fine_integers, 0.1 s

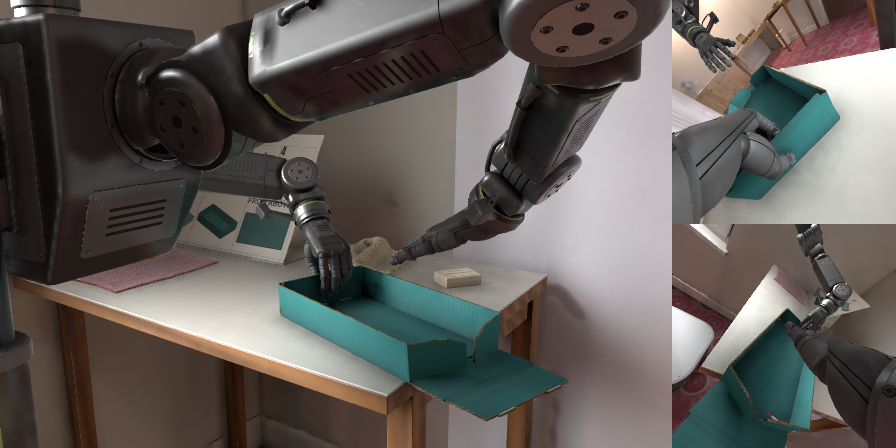R 340 -320 847, 3 8 -100, 32 94 8, 25, tips 46 87 62, 22 121 82, 3 128 86, -14 122 82, -33 103 71. L 475 -46 768, -2 -4 -100, 47 88 -4, 3, tips 14 -35 102, 17 -51 104, 4 -50 104, -11 -49 101, -23 -50 91. Base. Camera -332 -597 1082, 82 53 -20, 54 -84 -1
33965,-32027,84736,5085,30849,1255,2460,4641,8717,6234,2201,12054,8176,320,12820,8554,-1441,12155,8195,-3322,10344,7123,47478,-4599,76785,-7667,-30313,642,308,1362,-3456,10205,1692,-5072,10444,392,-4975,10428,-1051,-4897,10061,-2250,-5001,9125,0,0,0

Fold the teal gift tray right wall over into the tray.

33953,-32029,84739,5086,30848,1259,2473,4651,8712,6236,2201,12060,8195,327,12822,8551,-1448,12159,8190,-3318,10342,7126,47421,-4606,76614,-7720,-30505,-700,0,1479,-5996,8786,1667,-2884,9370,393,-3997,9889,-1029,-4698,9990,-2245,-5007,9123,-22,4,0
